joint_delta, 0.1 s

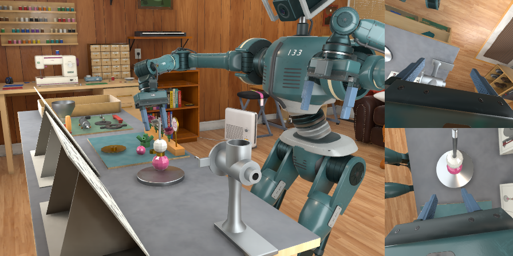R joints 89 57 -92 97 -72 73 -54, 478 -224 153, 0 39 -92, 100 1 1, 58. L joints 128 90 -94 138 -73 105 -130, 289 330 289, 20 0 -98, 0 100 0, 110. Torso joints 346. Base. Camera 1013 921 467, -50 -83 -25, -86 51 0

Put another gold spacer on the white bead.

R446513538422519620166500 L499501498501498499500500 T501 B500500500
